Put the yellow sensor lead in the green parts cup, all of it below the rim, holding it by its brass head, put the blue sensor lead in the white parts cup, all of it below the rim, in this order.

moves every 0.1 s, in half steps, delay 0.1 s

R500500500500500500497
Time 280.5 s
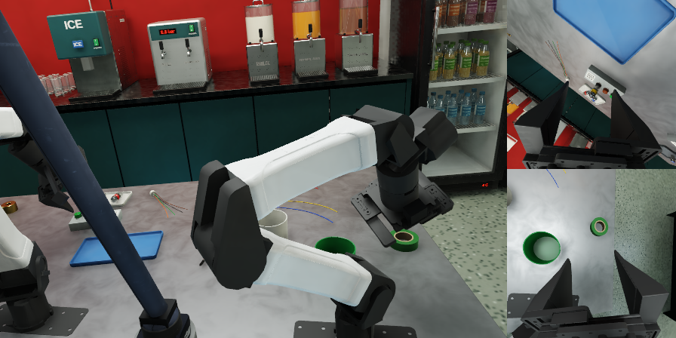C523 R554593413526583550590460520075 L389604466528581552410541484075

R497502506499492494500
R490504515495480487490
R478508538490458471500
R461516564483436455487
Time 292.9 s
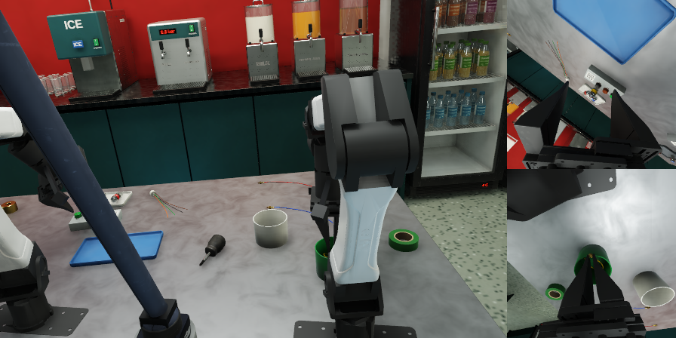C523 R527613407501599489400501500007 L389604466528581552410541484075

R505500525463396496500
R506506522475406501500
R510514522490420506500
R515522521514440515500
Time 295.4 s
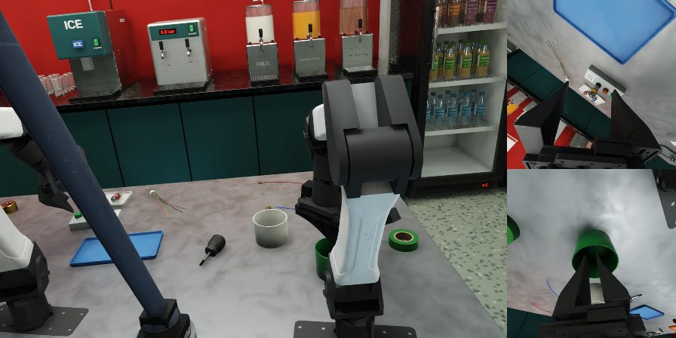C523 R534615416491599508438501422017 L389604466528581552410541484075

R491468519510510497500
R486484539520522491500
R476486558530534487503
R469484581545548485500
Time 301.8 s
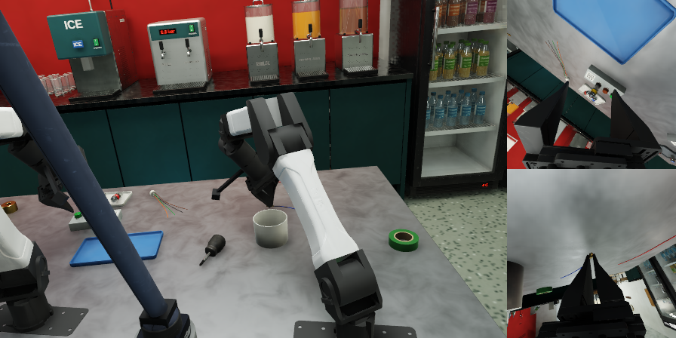C523 R500627488552583521481487597007 L389604466528581552410541484075

R474378448536486537500
R469378432546482547500
R468386419550476554500
R467392413550472557500
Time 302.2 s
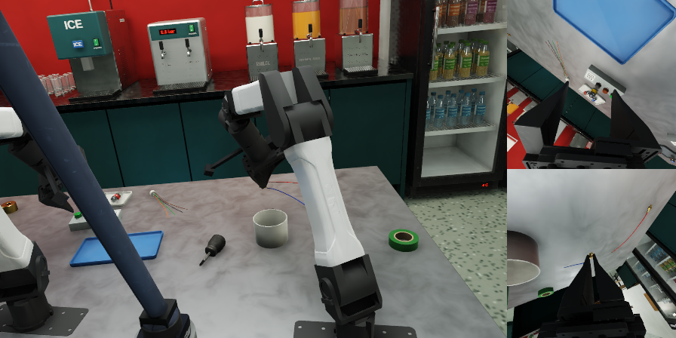C523 R496606480531585544480461590007 L389604466528581552410541484075

R465396409547466556500
R461398407546462554500
R464402403537458548500
R467410401527458538500
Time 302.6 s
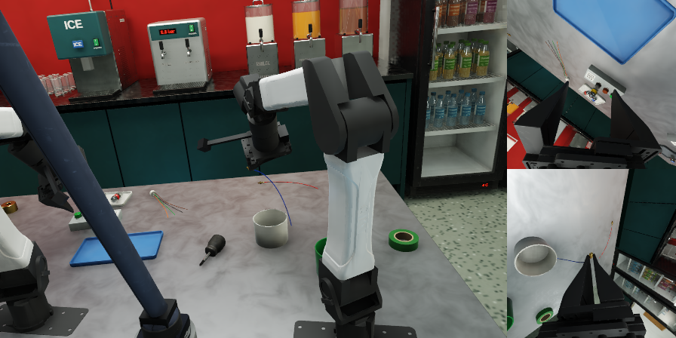C523 R489587465493572569482431570007 L389604466528581552410541484075

R470428402511458523500
R472448405499462514500
R481474421491470505500
R489490442489478502500
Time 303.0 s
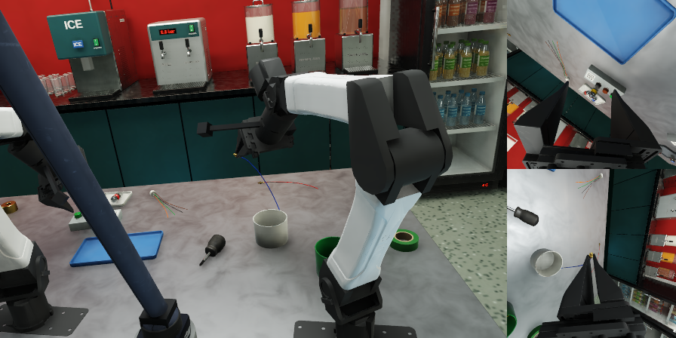C523 R484575449466565568477424561007 L389604466528581552410541484075

R492490467494486501500
hold
R495490491
hold
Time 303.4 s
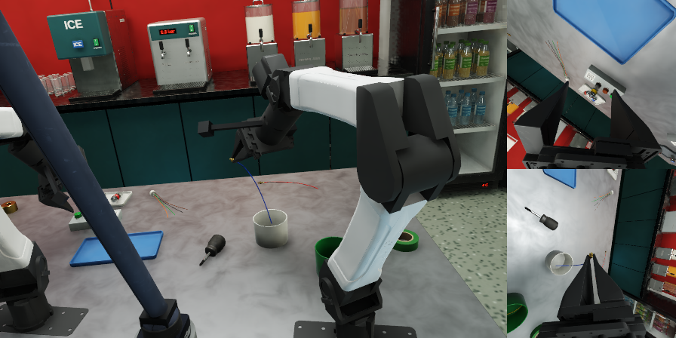C523 R483575444461568562473427563007 L389604466528581552410541484075

hold
hold
hold
hold
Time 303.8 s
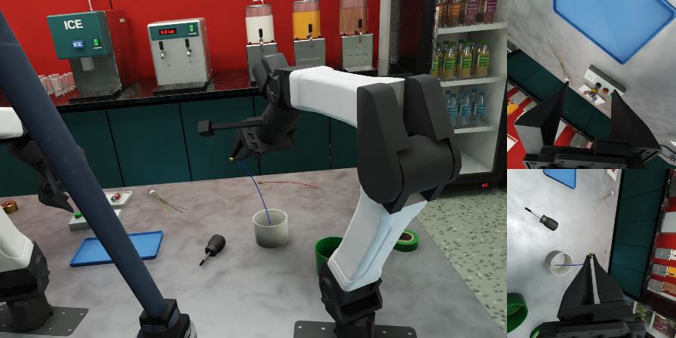C523 R483575444461568562473427562007 L389604466528581552410541484075

hold
hold
hold
hold
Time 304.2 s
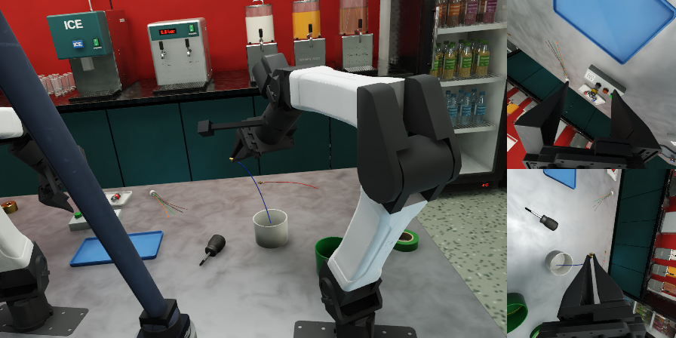C523 R483575444461568562473427562007 L389604466528581552410541484075

hold
hold
R495518508
R492542514
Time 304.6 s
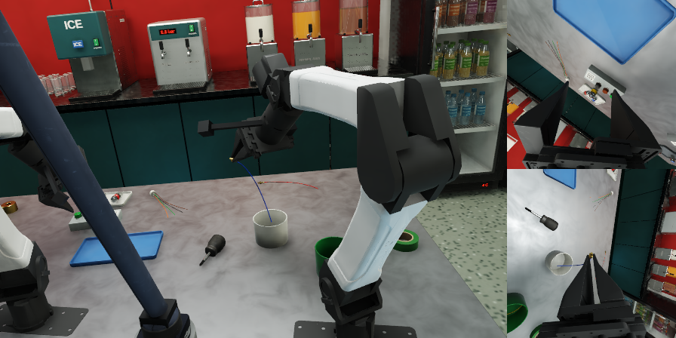C523 R483575444461568562473427563007 L389604466528581552410541484075

R491564501
R495574480498496497500
R506574466495488487500
R517570467493474472500
